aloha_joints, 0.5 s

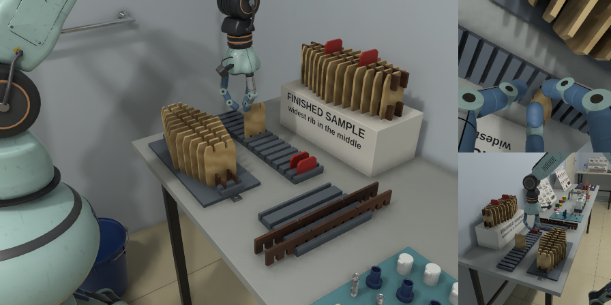R joints 8 28 98 0 47 -83, 493 -71 149, -1 -1 -100, 26 97 -2, 17, tips 0 -17 147, 14 8 147, -14 8 146. Torso joints 267. Base. Camera -194 -730 579, 59 62 -52, 70 -71 -5
[0.132, 0.486, 1.704, 0.005, 0.816, -1.445, 0.12, 0.000, -0.017, 0.147, 0.014, 0.008, 0.147, -0.014, 0.008, 0.146, 0.267, 0.000, 0.000, 0.000]

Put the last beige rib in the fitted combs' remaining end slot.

[0.070, 0.649, 1.401, 0.008, 0.948, -1.385, 0.12, 0.000, -0.017, 0.147, 0.014, 0.008, 0.147, -0.014, 0.008, 0.146, 0.267, 0.000, 0.000, 0.000]
